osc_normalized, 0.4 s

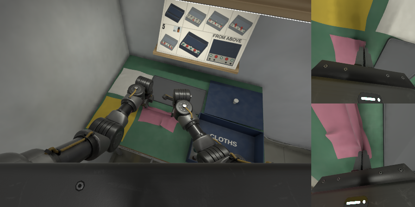R 490 -121 34, 0 0 -100, 94 -34 0, 2. L 558 56 34, 0 0 -100, 94 -34 0, 2. Base. Head 0 60. Camera 118 0 818, 50 0 -87, 0 -100 0

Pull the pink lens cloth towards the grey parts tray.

[-0.133, 0.040, 0.152, 0.000, 0.000, 0.000, 1.00, -0.131, 0.056, 0.150, 0.000, 0.000, 0.000, 0.90, 0.000, 0.000, 0.000, 0.000, 0.000]
